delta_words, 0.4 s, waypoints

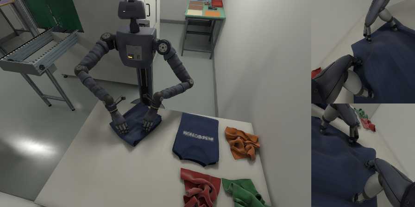R -243 925 591, 3 100 -4, 61 -5 -79, 96, tips 16 -9 123, 21 106 124, 4 107 126, -12 107 121, -28 103 103. L -61 924 614, -3 100 -5, 53 6 84, 95, tips 16 8 123, 21 -98 126, 4 -106 125, -12 -107 122, -28 -104 102. Base. Camera 1767, -1 75 66, 100 1 0

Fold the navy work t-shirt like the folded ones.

R right 11 down 1 away 3 ccw 11 tipright 1t499501500i500500500m500500500r500500500l500501500 L right 4 down 1 away 37 ccw 11 open 1t501500500i500499500m500500500r500500500l500500500 B500500500
